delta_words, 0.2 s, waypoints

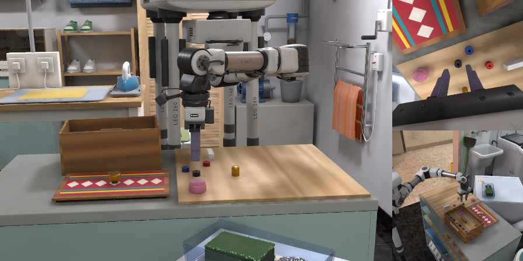R -7 325 1134, 0 100 1, 3 0 100, 36. Base. Camera 390, 0 23 97, 100 2 0

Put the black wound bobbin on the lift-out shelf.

R right 2 down 8 away 1 B500500500
